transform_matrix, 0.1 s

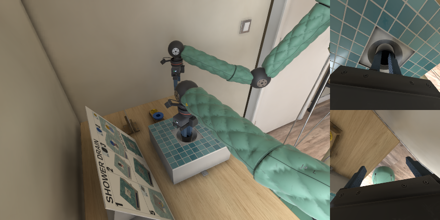R 807 -221 121, 0 0 -100, 0 -100 0, 110. L 714 181 90, 0 0 -100, -60 -80 0, 20. Base. Camera 666 715 611, 20 -79 -58, -98 -19 -7
right matrix: 1.000 0.000 -0.002 0.807 0.000 -1.000 -0.002 -0.221 -0.002 0.002 -1.000 0.121; gripper: 0.110
left matrix: 0.800 -0.599 0.003 0.714 -0.599 -0.800 -0.003 0.181 0.004 0.000 -1.000 0.090; gripper: 0.020
base: 0.000 0.000 0.000

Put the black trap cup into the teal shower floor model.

right matrix: 1.000 0.000 -0.003 0.807 0.000 -1.000 -0.001 -0.221 -0.003 0.001 -1.000 0.120
left matrix: 0.802 -0.598 0.000 0.714 -0.598 -0.802 0.001 0.182 -0.001 -0.001 -1.000 0.089; gripper: 0.025
